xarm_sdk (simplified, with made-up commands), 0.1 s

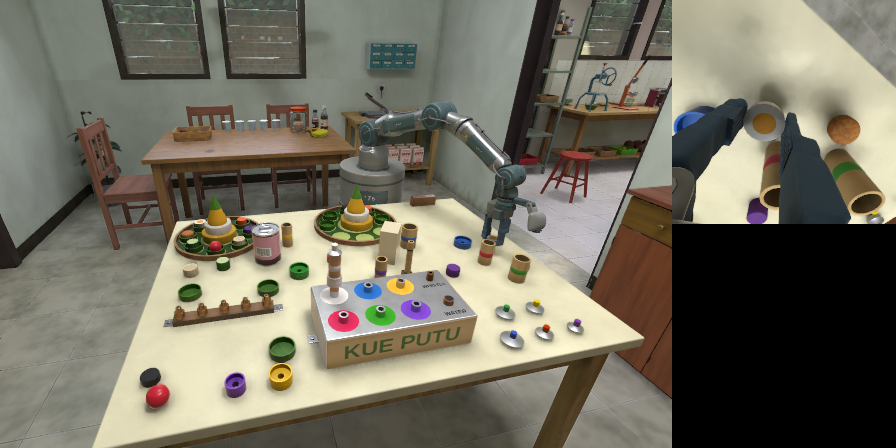R 646 430 57, 5 3 -100, 85 52 6, 46. Base. Camera 1794 -158 694, -89 -1 -45, -2 100 1
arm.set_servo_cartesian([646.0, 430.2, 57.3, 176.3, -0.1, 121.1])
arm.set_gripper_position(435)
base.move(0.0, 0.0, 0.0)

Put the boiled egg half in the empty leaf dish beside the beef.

arm.set_servo_cartesian([631.6, 393.5, 92.8, 176.4, -0.1, 121.1])
arm.set_gripper_position(425)
base.move(0.1, -0.2, 0.0)
